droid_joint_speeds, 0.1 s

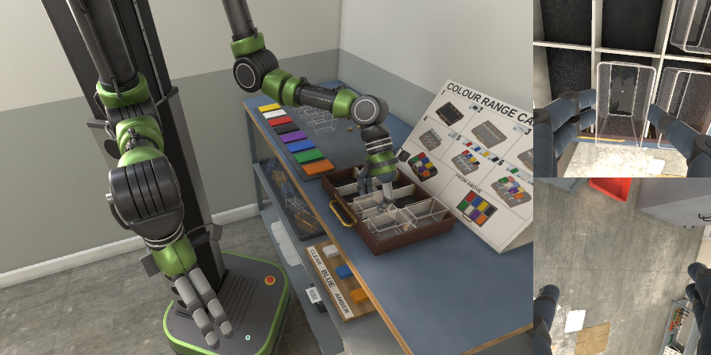R joints 47 -23 126 -2 -109 -13, 294 -427 173, 46 -31 -83, 69 -47 56, 126, tips 0 -75 146, 12 74 147, -12 74 147. L joints -18 8 80 25 -57 138, 531 34 77, -2 1 -100, 61 -79 -2, 46, tips 0 32 145, 12 -31 147, -12 -31 147. Torso joints 816. Base. Camera 513 -628 643, -31 73 -60, 94 33 -9

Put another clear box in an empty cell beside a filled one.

[0.00, 0.00, 0.00, 0.00, 0.00, 0.00, 0.00, 0.000, 0.000, 0.000, 0.000, 0.000, 0.000, 0.000, 0.000, 0.000, -0.01, -0.01, -0.01, 0.00, 0.02, 0.00, 0.76, 0.000, 0.000, 0.000, 0.000, 0.000, 0.000, 0.000, 0.000, 0.000, 0.000, 0.000, 0.000, 0.00]
